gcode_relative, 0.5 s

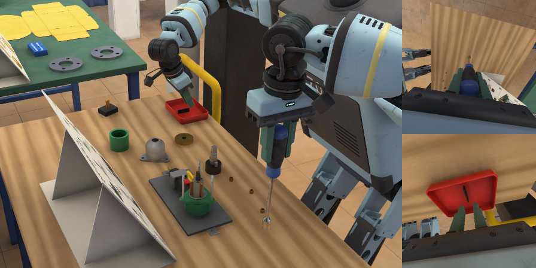R 250 -468 42, -41 0 -91, 0 -100 0, 19. L 437 273 334, 1 0 -100, 100 -1 1, 29. Base. Camera 925 925 849, -39 -76 -51, -89 45 2

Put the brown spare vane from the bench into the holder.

T1 G91 G1 X28.3 Y-13.6 Z44.6 A0.6 B-2.6 C1.9 S19.3
T2 G91 G1 X0.0 Y0.0 Z0.0 A0.0 B0.0 C0.0 S0.0
